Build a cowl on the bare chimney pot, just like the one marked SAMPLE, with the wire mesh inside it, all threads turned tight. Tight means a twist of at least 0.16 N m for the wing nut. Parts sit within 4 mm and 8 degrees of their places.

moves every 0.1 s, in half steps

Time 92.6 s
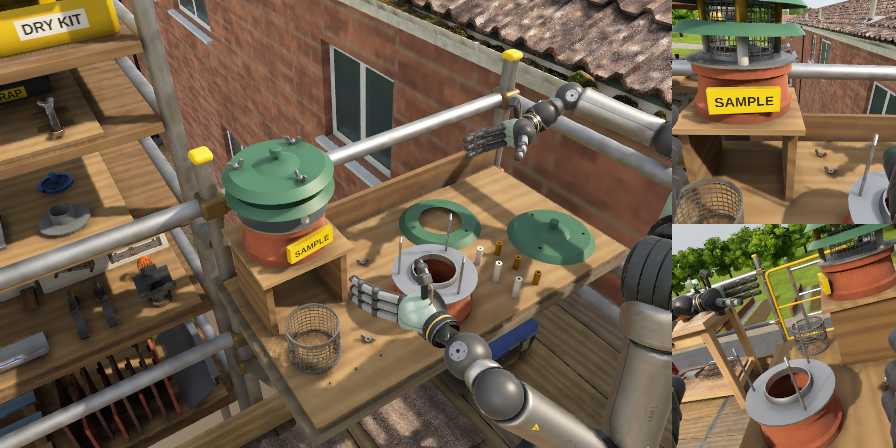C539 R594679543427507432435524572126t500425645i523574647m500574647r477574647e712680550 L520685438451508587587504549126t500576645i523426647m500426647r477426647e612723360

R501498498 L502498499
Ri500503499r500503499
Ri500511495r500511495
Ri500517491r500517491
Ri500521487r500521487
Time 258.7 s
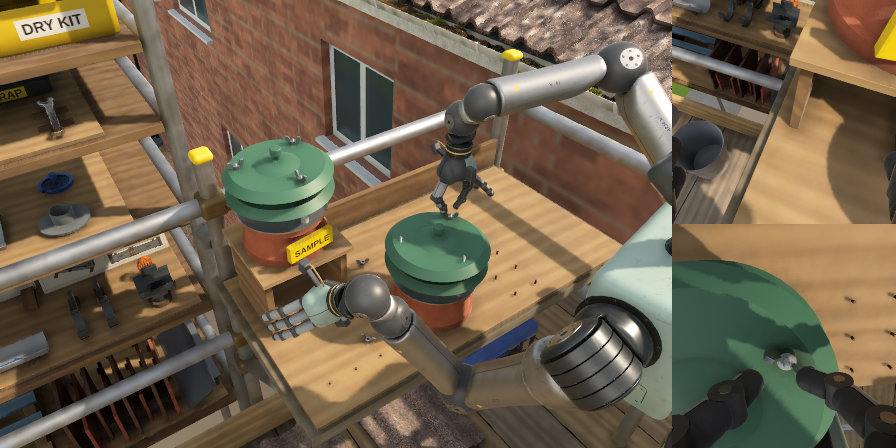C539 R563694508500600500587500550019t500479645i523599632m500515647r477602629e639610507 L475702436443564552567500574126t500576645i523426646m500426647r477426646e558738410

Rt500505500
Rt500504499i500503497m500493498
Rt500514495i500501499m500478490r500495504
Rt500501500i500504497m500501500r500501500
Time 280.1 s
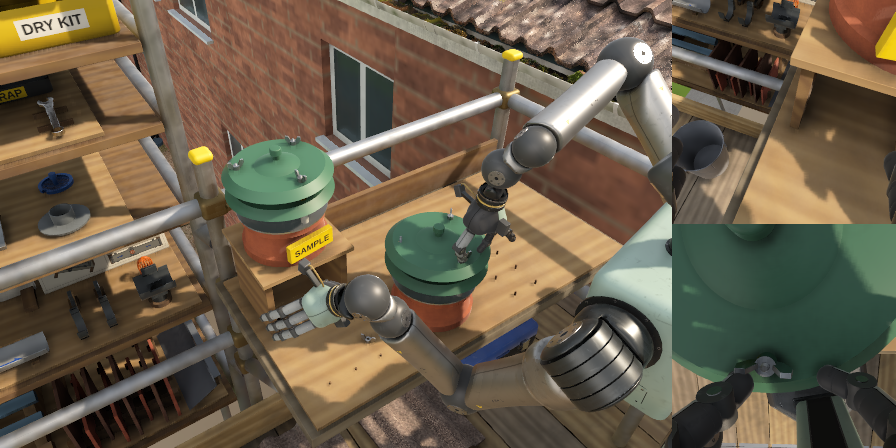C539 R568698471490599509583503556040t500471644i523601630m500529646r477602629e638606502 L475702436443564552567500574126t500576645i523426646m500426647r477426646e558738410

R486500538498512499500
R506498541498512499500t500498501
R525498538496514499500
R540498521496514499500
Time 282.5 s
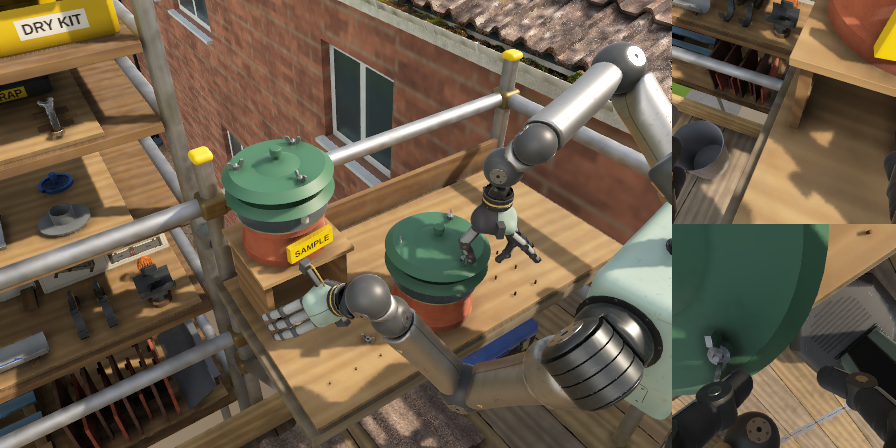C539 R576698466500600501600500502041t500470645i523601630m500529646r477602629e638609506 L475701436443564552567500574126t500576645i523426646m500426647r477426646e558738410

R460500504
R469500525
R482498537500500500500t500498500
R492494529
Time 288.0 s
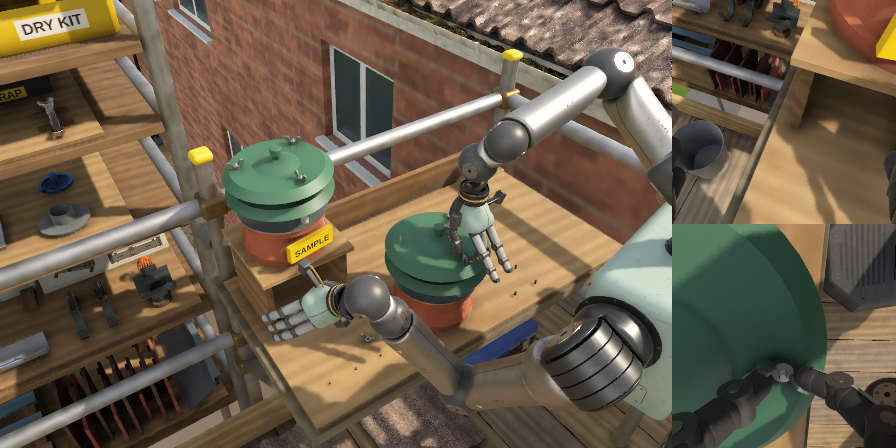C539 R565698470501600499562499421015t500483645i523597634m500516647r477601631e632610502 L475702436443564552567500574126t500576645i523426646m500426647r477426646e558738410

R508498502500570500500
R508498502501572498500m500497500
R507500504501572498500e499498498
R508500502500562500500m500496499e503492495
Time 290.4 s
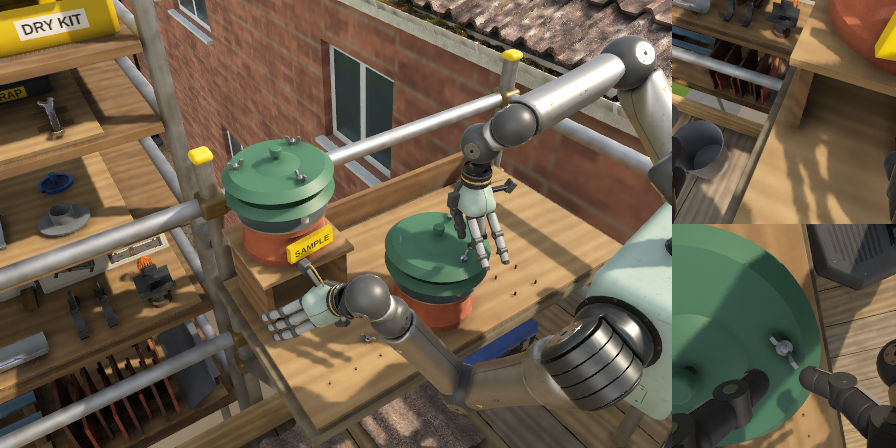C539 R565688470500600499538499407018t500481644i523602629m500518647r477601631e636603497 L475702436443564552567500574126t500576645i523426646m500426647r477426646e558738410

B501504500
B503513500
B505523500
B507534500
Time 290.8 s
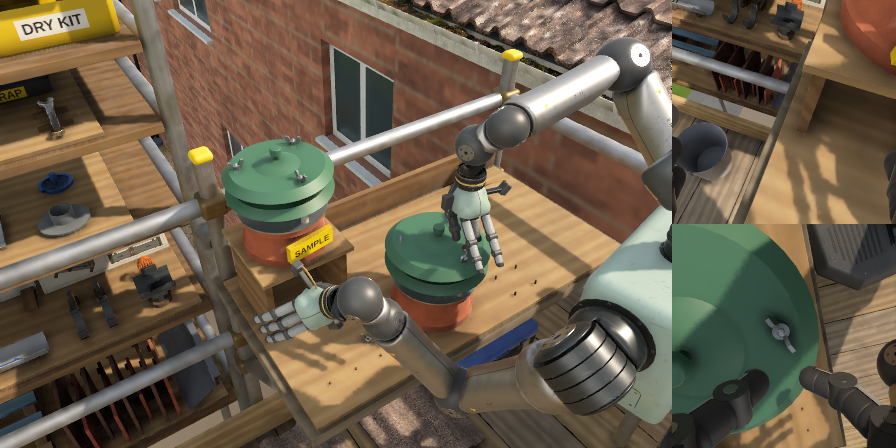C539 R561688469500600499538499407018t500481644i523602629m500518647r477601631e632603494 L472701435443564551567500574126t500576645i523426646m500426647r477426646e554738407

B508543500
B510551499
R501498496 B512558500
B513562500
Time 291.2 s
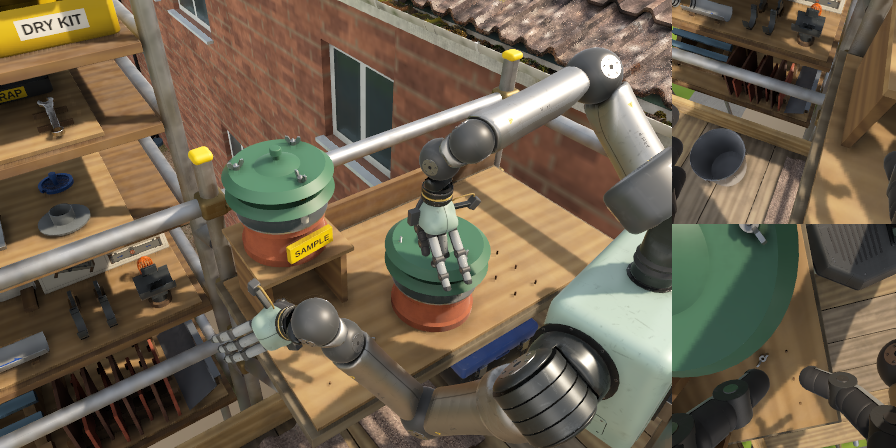C539 R543687457500600499537499407018t500481644i523602629m500518647r477601631e613603483 L453701423443564552567500574126t500576645i523426646m500426647r477426646e535738396

B513565500
B513565500
B514565499
B513563499
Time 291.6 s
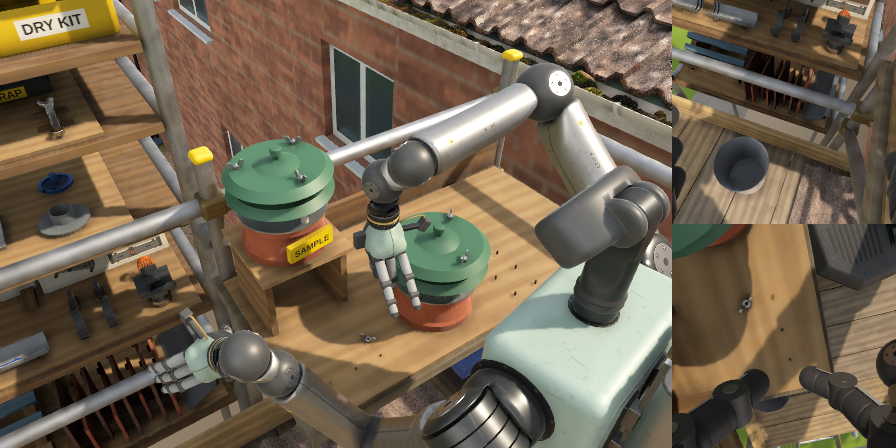C539 R517688442500600499537499407018t500481644i523602629m500518647r477601631e589603468 L427702408444564552568500574126t500576645i523426646m500426647r477426646e511738381

B512558500
B510552500
B509546500
B508538500
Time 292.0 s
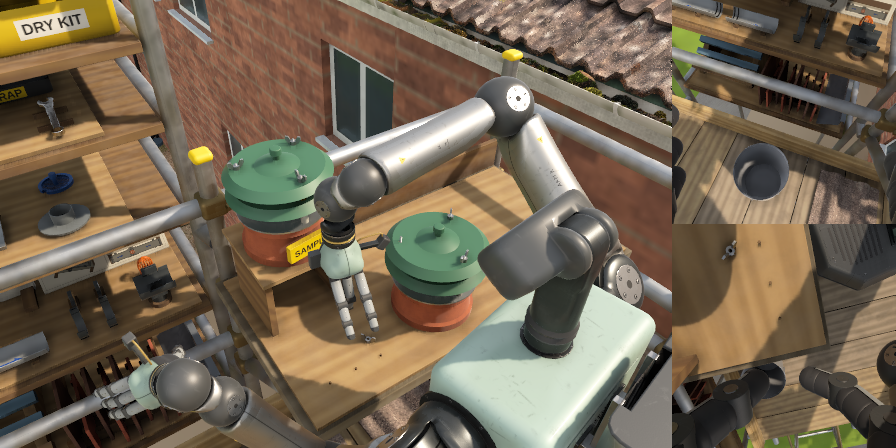C539 R495688428501600499537499407018t500481644i523602629m500518647r477601631e569603456 L405702394444564552568500574126t500576645i523426646m500426647r477426646e490738369

B506529500
B504519500
B501508500
hold
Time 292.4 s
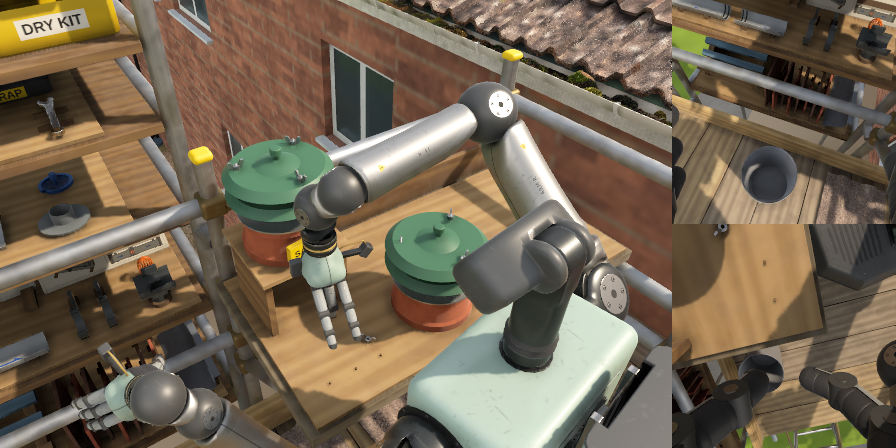C539 R488688425501600500537499407018t500481644i523602629m500518647r477601631e561603451 L399702391444564552568500574126t500576645i523426646m500426647r477426646e482738364

hold
hold
hold
hold
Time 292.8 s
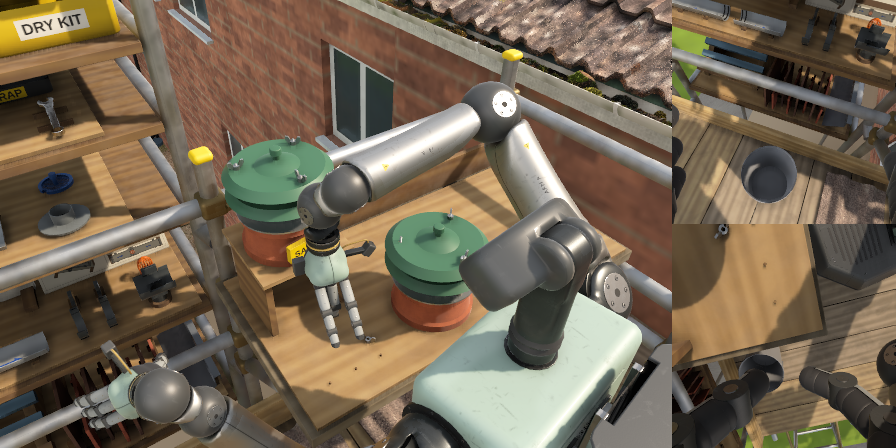C539 R489688425500600499537499407018t500481644i523602629m500518647r477601631e561603451 L400702391444564552568500574126t500576645i523426646m500426647r477426646e483738364

hold
hold
hold
R511522511505490495500t500496501m500504500
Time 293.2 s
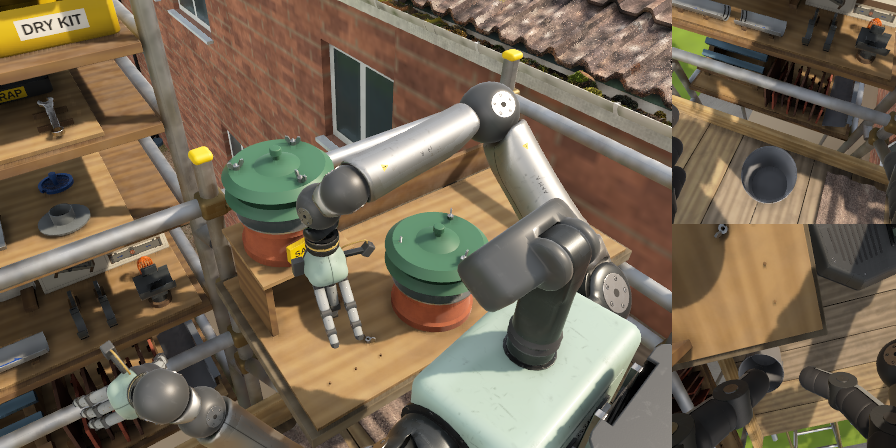C539 R489688425500600499537499407018t500481644i523602629m500518647r477601631e561603451 L399702391444564552568500574126t500576645i523426646m500426647r477426646e483738364

R519550524511480489500t500492501m500507500
R525570531515472483500t500489500m500510500
R530578537515468481500t500489500m500510500
R533584540517464482500
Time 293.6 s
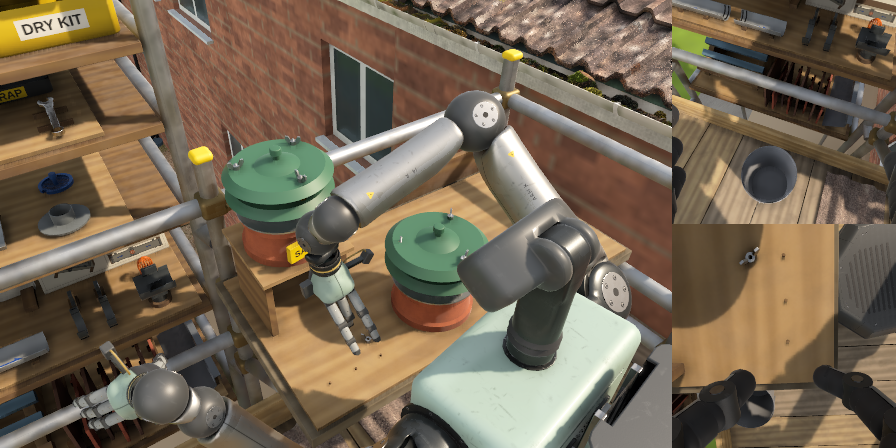C539 R494701432511599510554502416037t500472645i523602629m500527647r477601631e555606449 L399702391444564552568500574126t500576645i523426646m500426647r477426646e483738364

R533584540519464482500
R533584540519466482500m500502500e455522474
R533584540518466480500
R531582539518466480500
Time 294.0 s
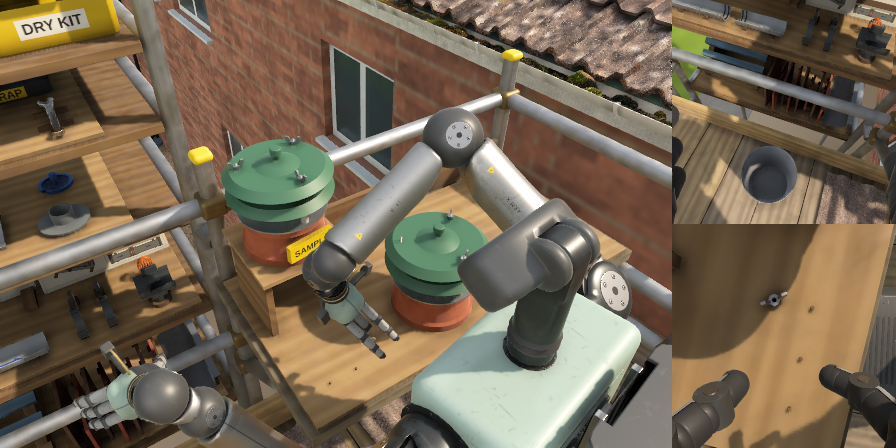C539 R502722442522593529577502436045t500468645i523602629m500531647r477601630e546610444 L399702391444564552568500574126t500576645i523426646m500426647r477426646e483738364

R531584537517464482500
R531582537517466482500e450558495
R531578537517468484500e453562498
R527562530514474487500e461550492
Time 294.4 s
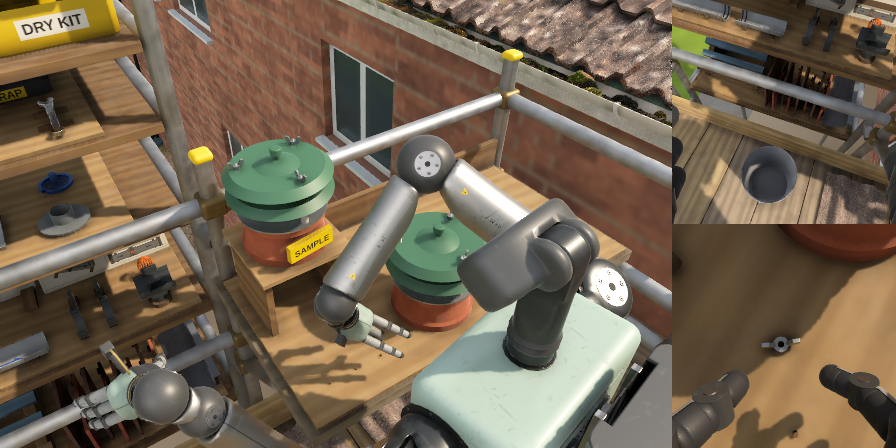C539 R508739451525585546590497457045t500468645i523602629m500531647r477601630e535622442 L399702391444564552568500574126t500576645i523426646m500426647r477426646e483738364

R520544520511482490500
R512522509505490495500
hold
hold
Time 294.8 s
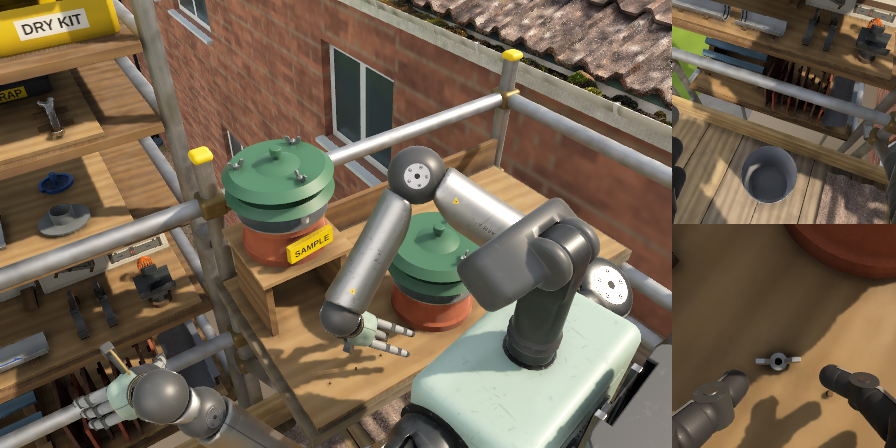C539 R509743453524583550593495463045t500468645i523602629m500531647r477601630e531626440 L399702391444564552568500574126t500576645i523426646m500426647r477426646e483738364

hold
R505516512500502500500e497522518
R508532525502504501500t500502500m500498500r500501499e497542536
R508536523t500503499i500499500m500496499e496542532
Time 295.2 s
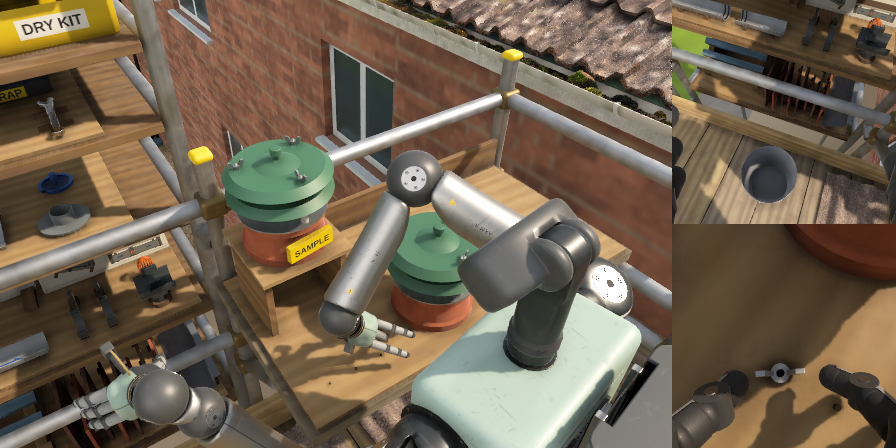C539 R510748456525583550592495461044t500468645i523602629m500530647r477601631e531630444 L399702391444564552568500574126t500576645i523426646m500426647r477426646e483738364

R505530512t500506499i500497503m500491498r500499501e494528515
R503516503t500501500i500501499m500499500r500502498e495514503
hold
R502498499i500501499
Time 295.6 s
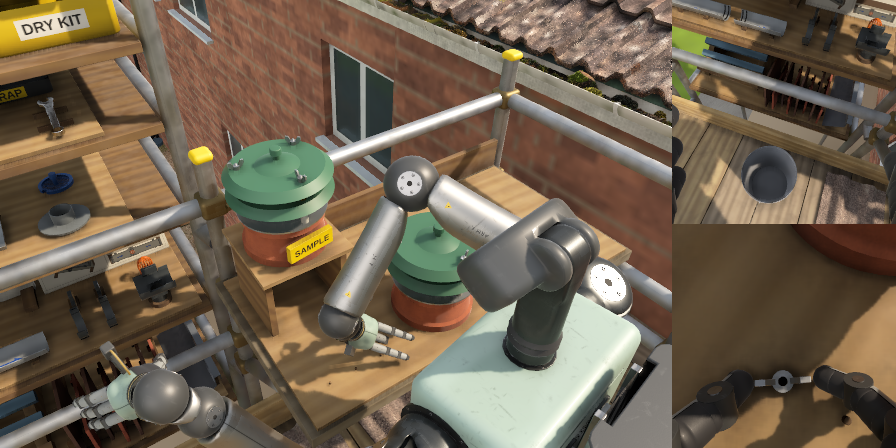C539 R510751457525583550592496461039t500471645i523601631m500527646r477600631e530634446 L399702391444564552568500574126t500576645i523426646m500426647r477426646e483738364

Rt500501500m500499500
Rt500505500m500496500
hold
Rm500496500
Rt500501500m500498500
Rt500503499i500500499m500492498r500501499
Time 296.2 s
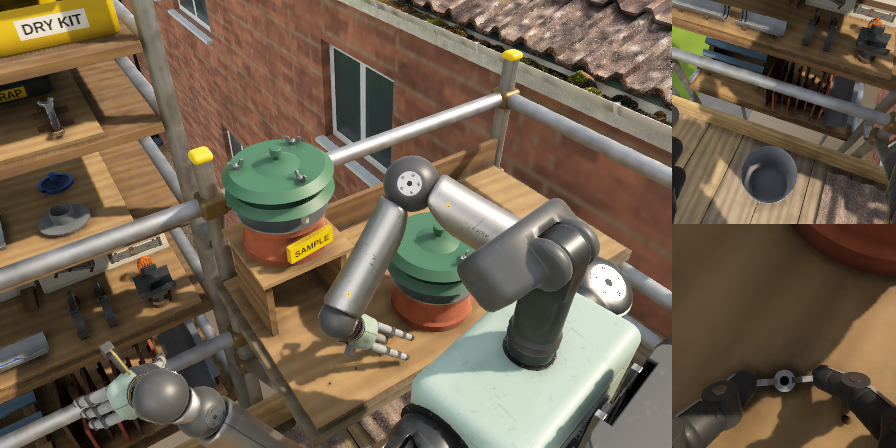C539 R510751457525583550592496461034t500473645i523601631m500526647r477600631e530634446 L399702391444564552568500574126t500576645i523426646m500426647r477426646e483738364

Rt500507498i500497503m500488496r500497502
Rt500508498i500494505m500487496r500494505
Rt500509498i500493505m500487497r500493505
Ri500493505r500495503
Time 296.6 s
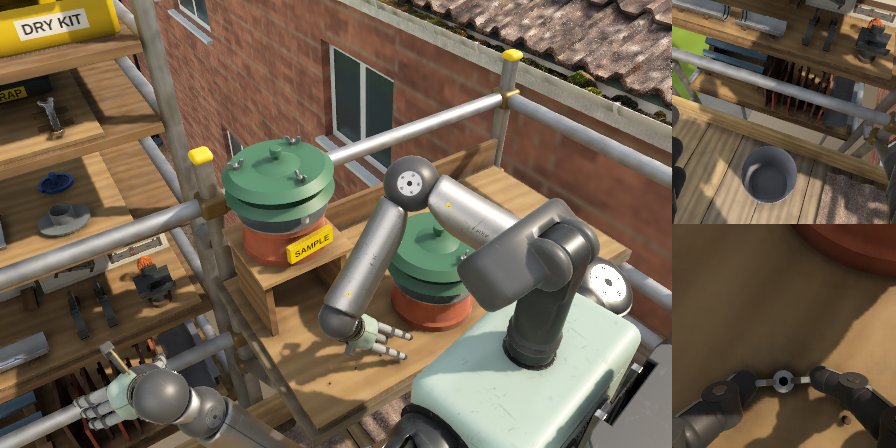C539 R510751457525583550592496461032t500474645i523595636m500524646r477594637e530634446 L399702391444564552568500574126t500576645i523426646m500426647r477426646e483738364

Ri500494504m500488497r500496503
Ri500493504r500494504
hold
R502496501i500494503m500487496r500497502
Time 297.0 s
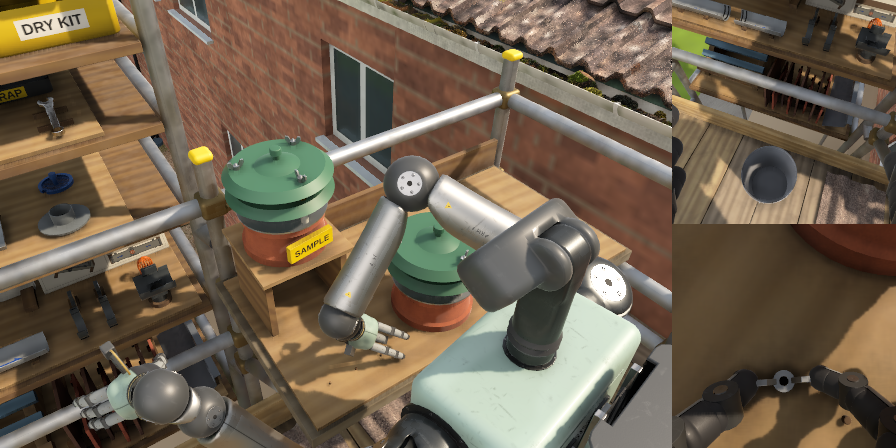C539 R510751457525583550592496461032t500474645i523587641m500524646r477587641e530634446 L399702391444564552568500574126t500576645i523426646m500426647r477426646e483738364

R504476499i500494503r500499501
R504454499500498500500i500494503r500499500
R507434496500490500500i500494503r500501500
R510420492498482501500
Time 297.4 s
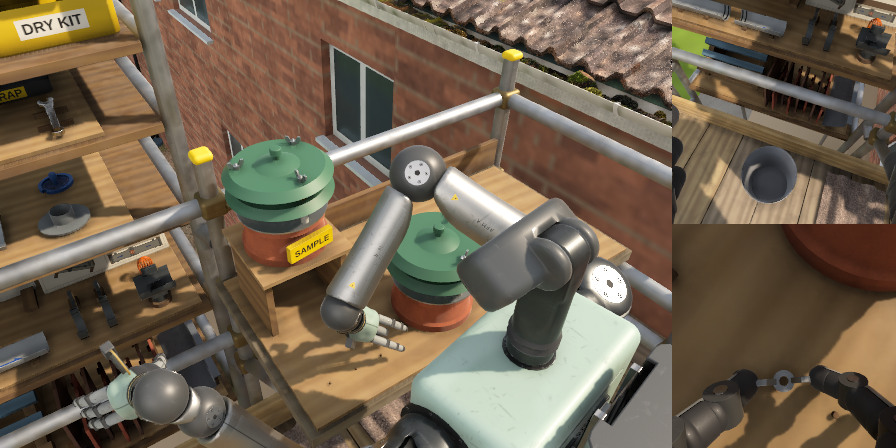C539 R511742456524583551593495464032t500474645i523580644m500524646r477586642e534627446 L399702391444564552568500574126t500576645i523426646m500426647r477426646e483738364

R511406489499478502500r500498501
R513398489500476500500r500498501e557416482
R513394489501474498500e566402462
R514392487500474500500r500498501e576406462
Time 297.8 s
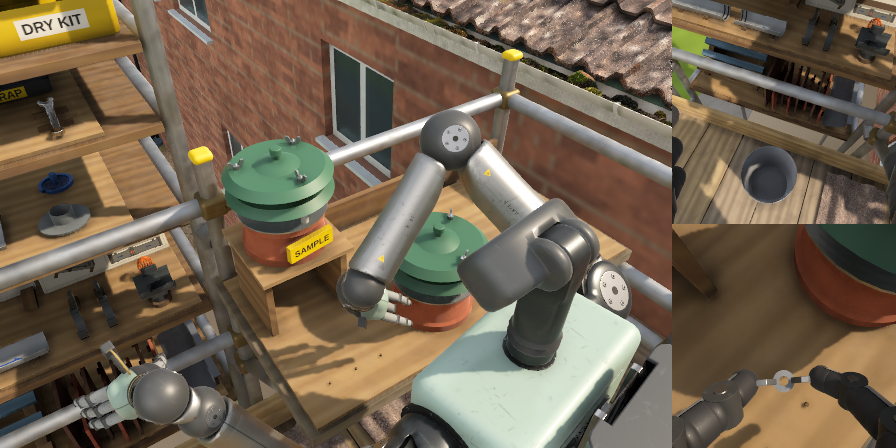C539 R513721454514583554598496482032t500474645i523578645m500524646r477585642e547608442 L399702391444564552568500574126t500576645i523426646m500426647r477426646e483738364

R516392488500474500500e583422476
R515394490500474500500e587434486
R515394491500474500500r500498501e592442487
R513396491500474500500
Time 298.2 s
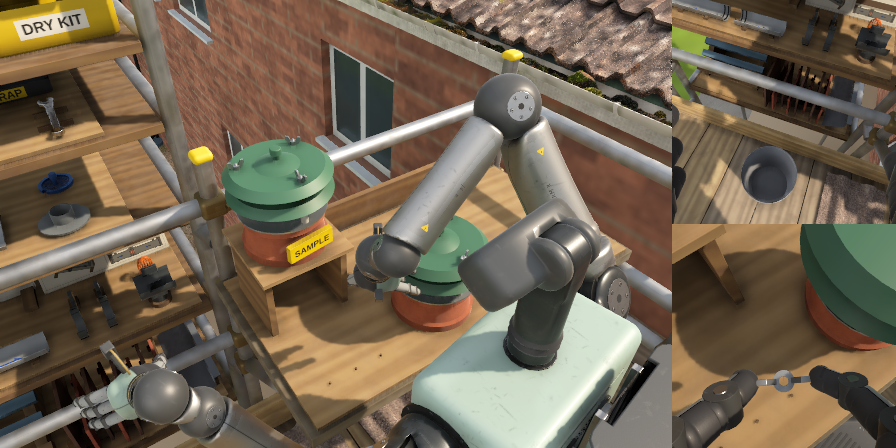C539 R515698451502583556600496502032t500474645i523578645m500524646r477583643e566592437 L399702391444564552568500574126t500576645i523426646m500426647r477426646e483738364

R513394489500474500500
R513392489500474500500
R515392490500474500500e593472483
R515394490500474500500e590478480
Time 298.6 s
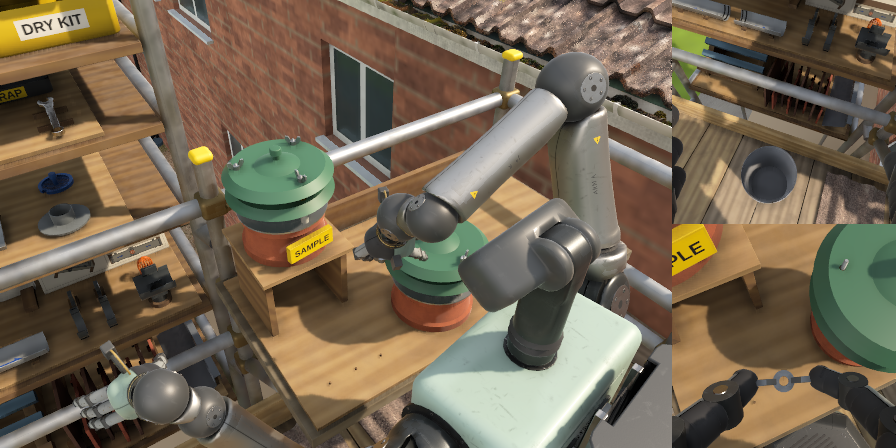C539 R517678449493583555598496519032t500474645i523578645m500524646r477582644e588585435 L399702391444564552568500574126t500576645i523426646m500426647r477426646e483738364

R513392489500474500500e584486481
R513392491500474500500e574496495
R514396493500472500500e558506515
R517400498502468501500e550514532
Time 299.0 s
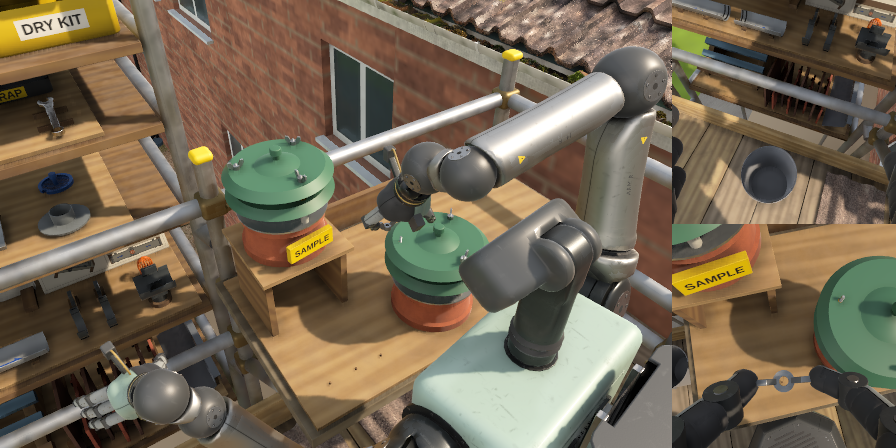C539 R520652447480583552591496541032t500474645i523578645m500524646r477582644e605583434 L399702391444564552568500574126t500576645i523426646m500426647r477426646e483738364

R518418509502466501500e547518539
R520442518500464500500e549524542
R523476529500464500500e555532552
R525508540502464501500
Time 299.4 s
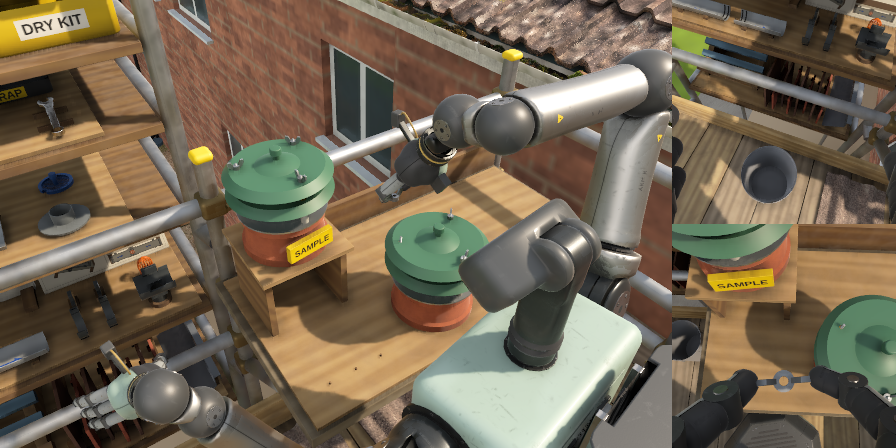C539 R523639449469583546579496561032t500474645i523578645m500524646r477582644e617589443 L399702391444564552568500574126t500576645i523426646m500426647r477426646e483738364

R524540552502464501500
R523566560500466500500
R523582562500470500500
R521586559500472500500
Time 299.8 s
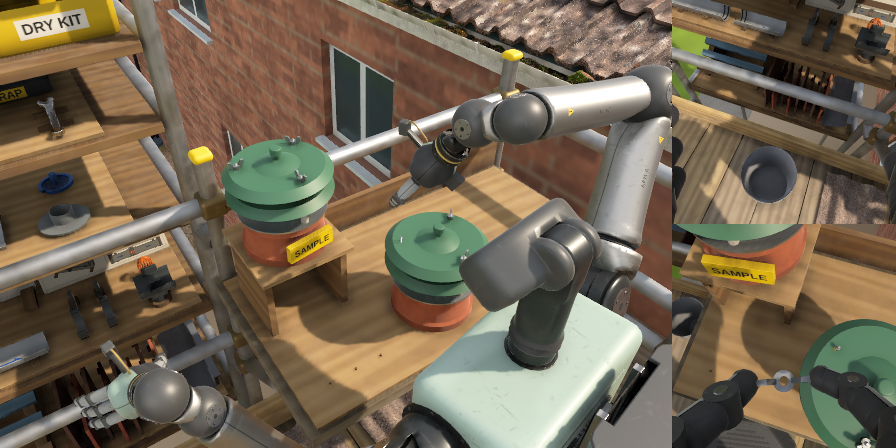C539 R528650461458583537561496579031t500474645i523578645m500524646r477582644e629603459 L400701391444564552568500574126t500576645i523426646m500426647r477426646e483738364

R521586555500474500500
R519586555500474500500
R519586555502474501500
R520586557501474502500
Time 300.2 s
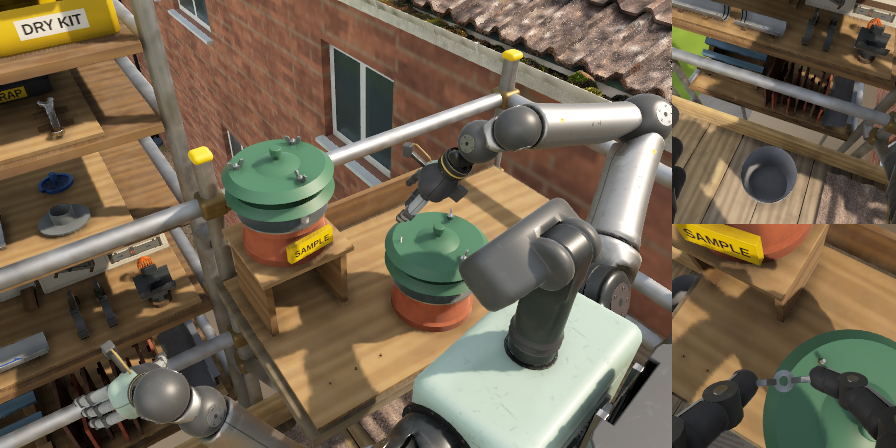C539 R532671475451583526541496591031t500474645i523578645m500524646r477582644e639623472 L400701391444564552568500574126t500576645i523426646m500426647r477426646e483738364

R520584557500476500500
R517580552500476500500
R514564541502480501500
R511546530502486501500
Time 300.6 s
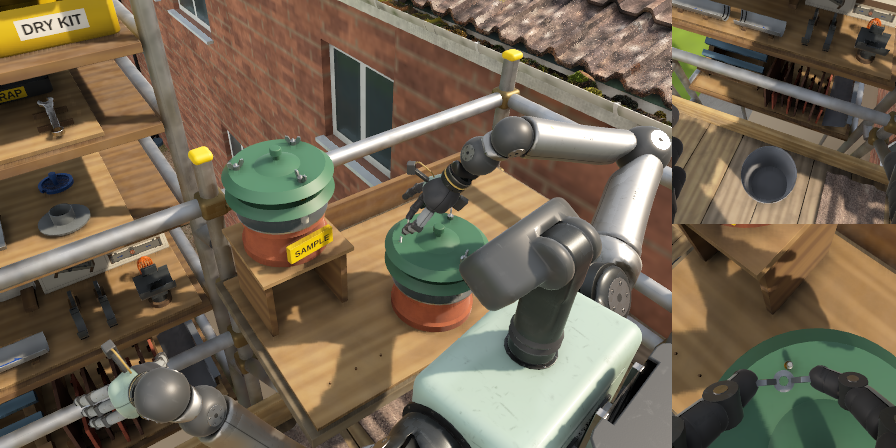C539 R536689487447583517524496597031t500474645i523578645m500524646r477582644e647641476 L400701391444564552568500574126t500576645i523426646m500426647r477426646e483738364

R505522514
hold
hold
R501496496
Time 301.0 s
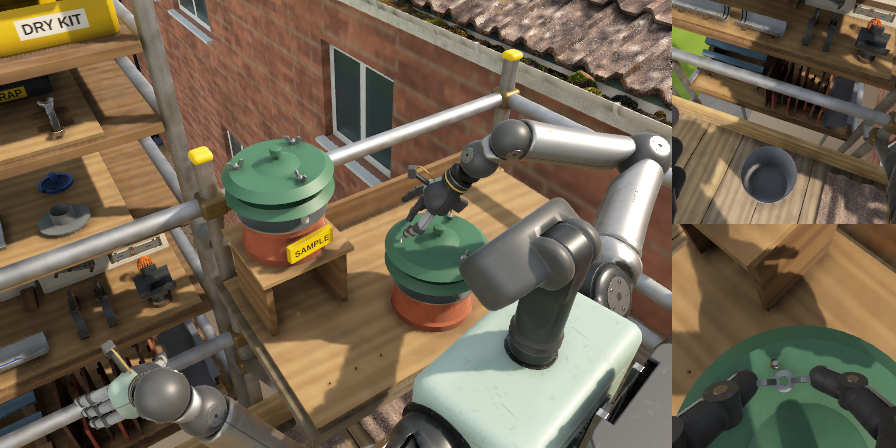C539 R536692489446583516522496598031t500474645i523578645m500524646r477582644e648644476 L400701391444564552568500574126t500576645i523426646m500426647r477426646e483738364

R499498498e501490498
R485508494
R473514493500500500500
R479512492
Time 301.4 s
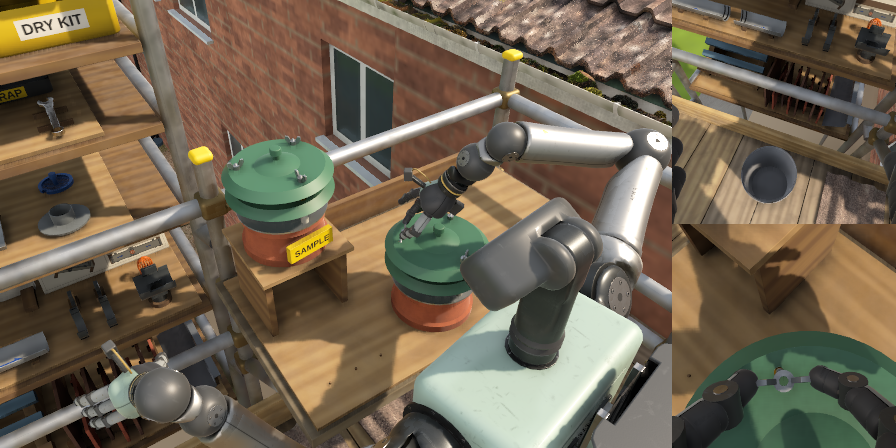C539 R534693488446583516522495597031t500474645i523578645m500524646r477582644e646641477 L400701391443564552568500574126t500576645i523426646m500426647r477426646e483738364

hold
hold
hold
hold
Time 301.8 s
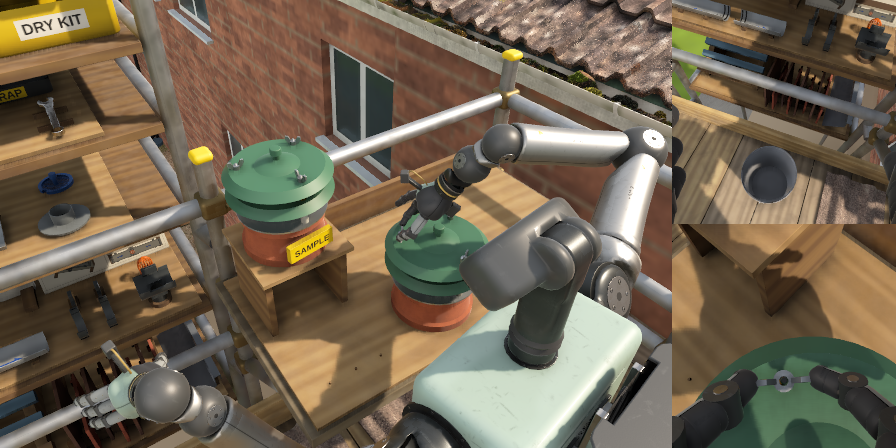C539 R533694488446583516522496597031t500474645i523578645m500524646r477582644e645641477 L400701391444564552568500574126t500576645i523426646m500426647r477426646e483738364

R499498498
R497496497
R497496495
hold
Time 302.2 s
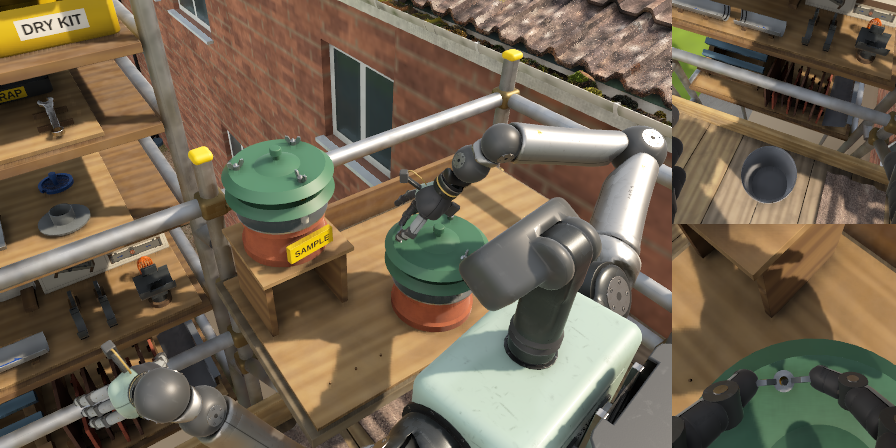C539 R532694488446583516522496597031t500474645i523578645m500524646r477582644e645640477 L400701391444564552568500574126t500576645i523426646m500426647r477426646e483738364

hold
hold
R502502499
R502506501
R504508501
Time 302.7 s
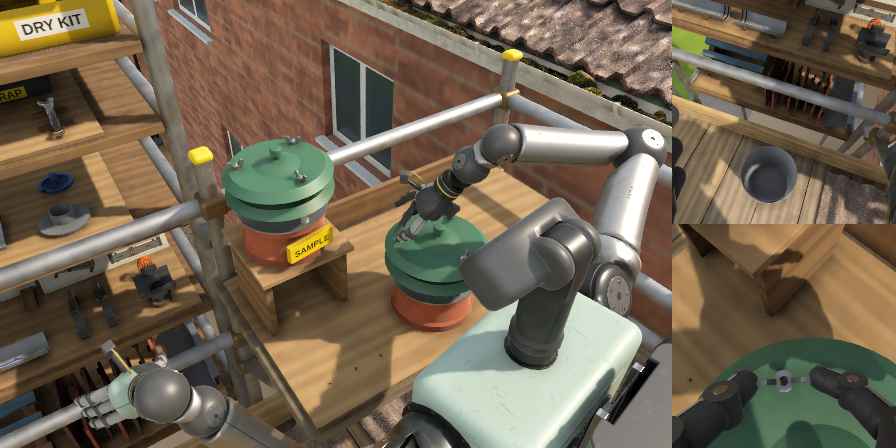C539 R532695488446583516522496598031t500474645i523578645m500524646r477582644e645641477 L400701391444564552568500574126t500576645i523426646m500426647r477426646e483738364

R502508499
R501510496
R501510496
R501510498
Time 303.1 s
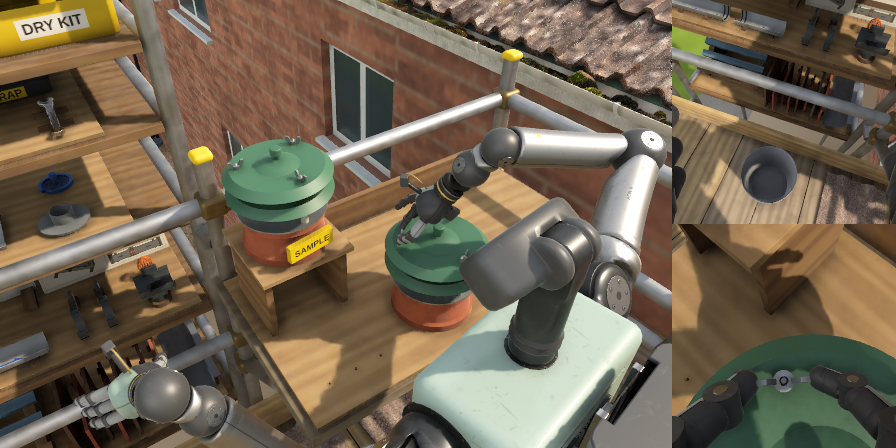C539 R533697488446583516522496598031t500474645i523578645m500524646r477582644e645642477 L400701391444564552568500574126t500576645i523426646m500426647r477426646e483738364

R501508498
hold
R501498498
hold
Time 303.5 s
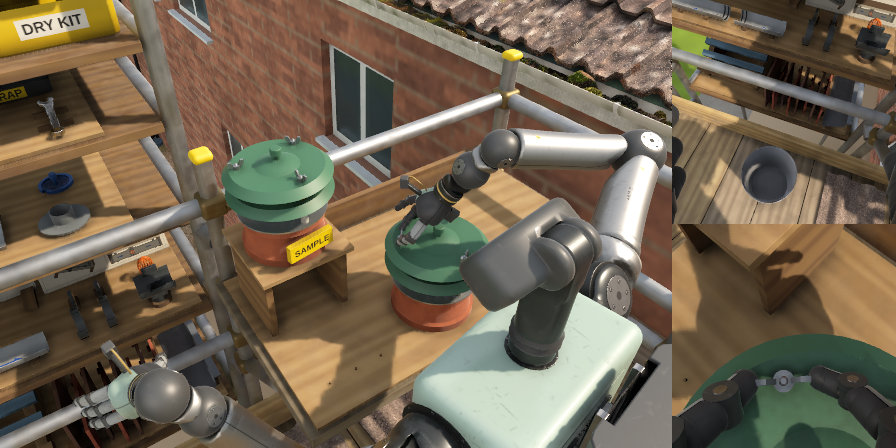C539 R532698488446583516522496598031t500474645i523578645m500524646r477582644e645643477 L400701391444564552568500574126t500576645i523426646m500426647r477426646e483738364

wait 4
Rt500506499m500492498r500499500
Rt500501500m500498500r500499500
Rt500499500m500501500r500501500
Rr500501500
Rt500499500m500501500
Rt500499500m500501500
Rt500497500m500503500
Rt500496500
hold
Rt500499500i500511494r500509494
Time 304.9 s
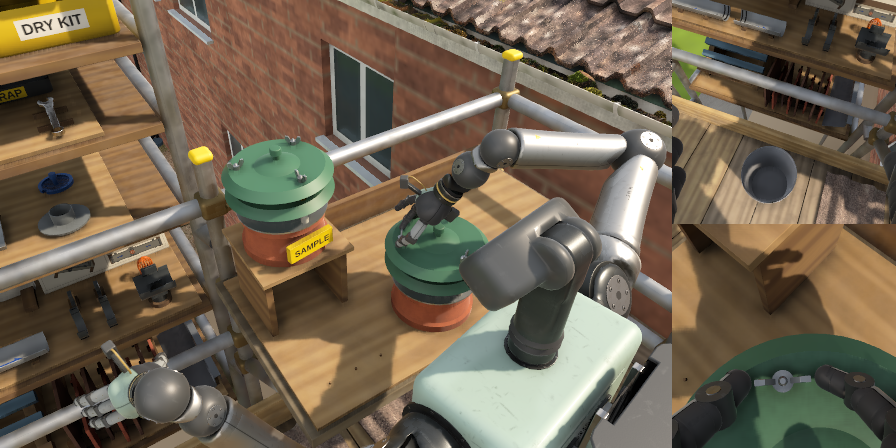C539 R532698488446583516522496598041t500469645i523578645m500528647r477582644e645642477 L400701391444564552568500574126t500576645i523426646m500426647r477426646e483738364

R507498498i500514492m500501500r500514490
R522496502501500498500i500514492r500515490
R531496506502498494500i500513491r500512491
R522496512502498494500i500511492r500508494
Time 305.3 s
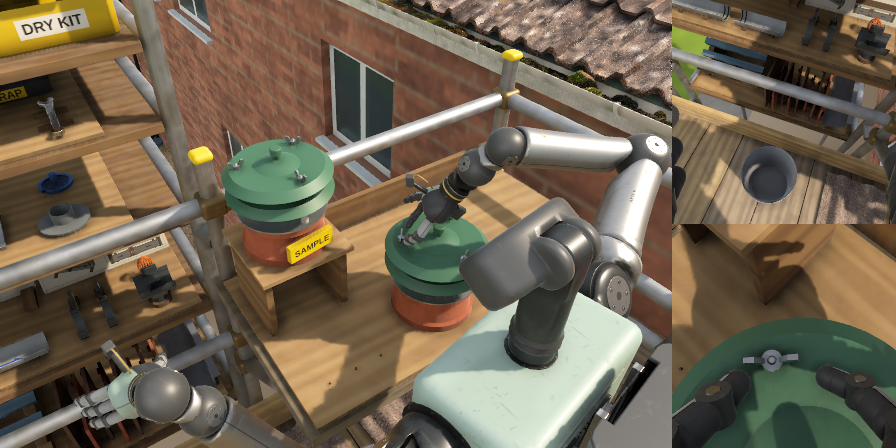C539 R537698489448584516521495598042t500469645i523595635m500529647r477599632e647644477 L400701391444564552568500574126t500576645i523426646m500426647r477426646e483738364

R501498513500500494500i500509493
R477498502500500494500r500504496
R459498497502498492500r500502498
R456496509502498494500r500502498
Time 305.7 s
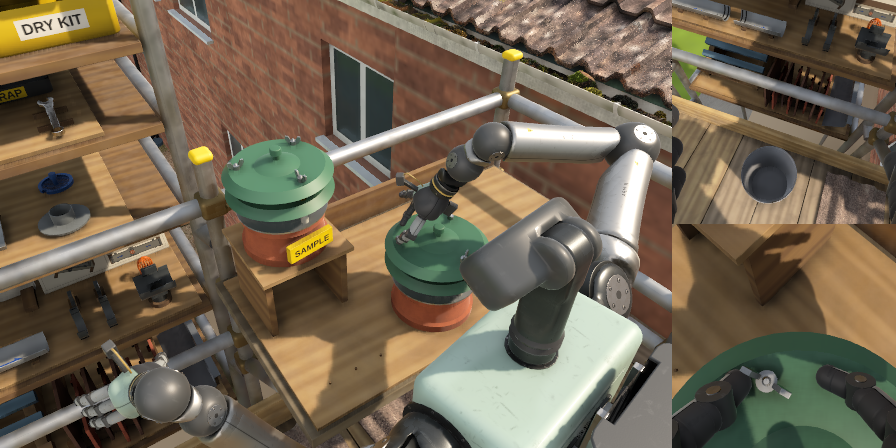C539 R532697491452587515520493598041t500469645i523602629m500529647r477600632e641639478 L400701391444564552568500574126t500576645i523426646m500426647r477426646e483738364

R464498526502498494500r500503497
R485498540502500494500
R508498541502500494500
R529498532501500496500t500501499r500502498e512500495
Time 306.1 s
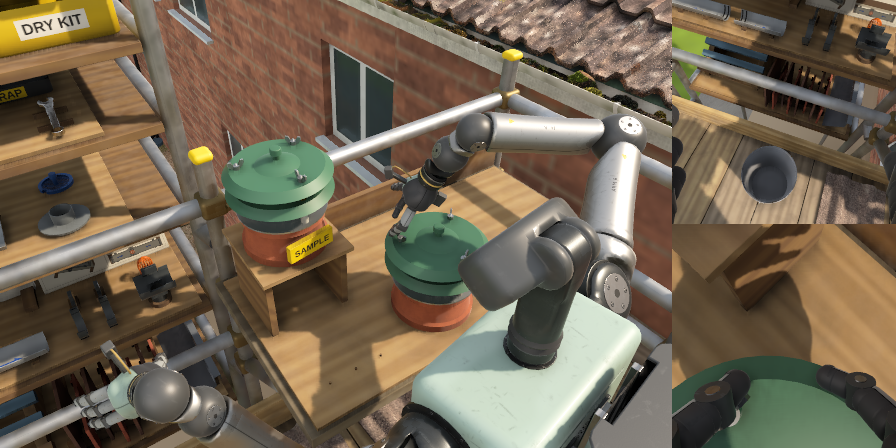C539 R529697498456588516519492598042t500469645i523602629m500529647r477600631e635635480 L399702391444564552568500574126t500576645i523426646m500426647r477426646e483738364

R541498517501498496500
R545498495502498494500
R539498477502500492500
R523498461502500492500
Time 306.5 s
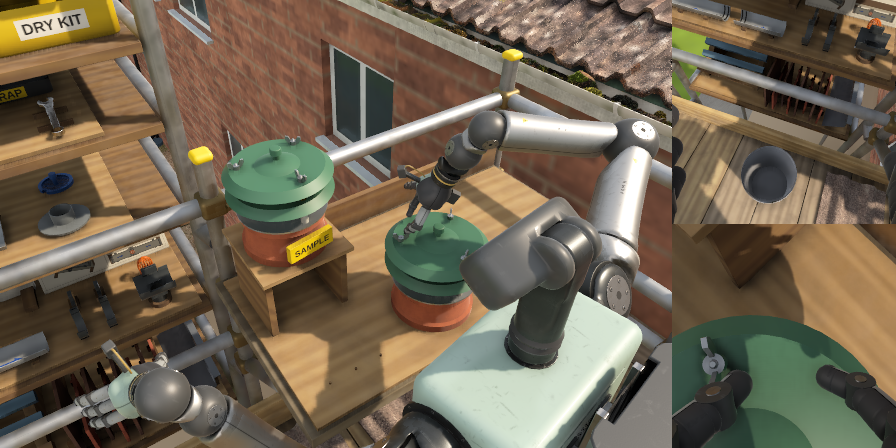C539 R538697498460590516518491598040t500470644i523602629m500529647r477599632e640637478 L400701391443564552568500574126t500576645i523426646m500426647r477426646e483738364

R502498453502498494500
R481498456500498494500
R465498468500498494500t500499501
R454498488502498494500
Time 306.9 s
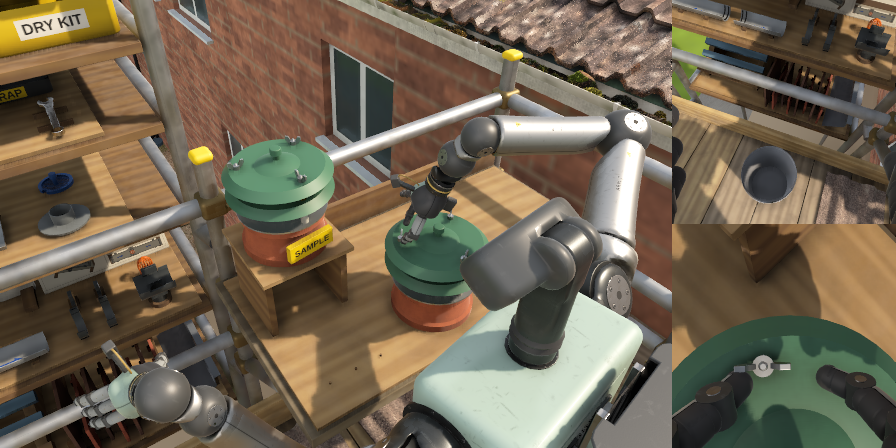C539 R534697491464592516516489598040t500470644i523602629m500529647r477599632e635632479 L400701391443564552568500574126t500576645i523426646m500426647r477426646e483738364

R454496509502498494500
R468498529500500494500t500499501e451472504
R485498540502500494500
R508498541502498494500
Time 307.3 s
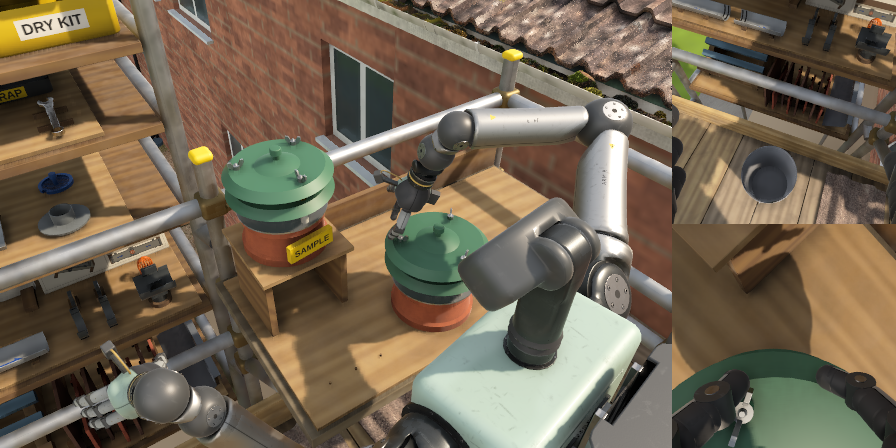C539 R528697496468593516515488598043t500468646i523602629m500529647r477599632e625627480 L399702391444564552568500574126t500576645i523426646m500426647r477426646e483738364

R526498534502498494500
R541498517501500496500t500502499
R546498498502500494500
R540498475502498494500
